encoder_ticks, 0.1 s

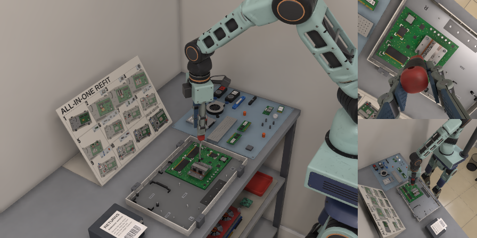R joints -41 32 -36 109 26 46 121, 483 98 186, 2 0 -100, -77 63 -1, 30. Torso joints 442. Base. Camera -136 1072 1077, 47 -65 -60, -83 -56 -3
1576,2415,1634,3294,2340,2569,3419,30,442,0,0,2048

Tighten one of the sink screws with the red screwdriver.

1510,2447,1551,3293,2397,2585,3709,21,442,0,0,2048
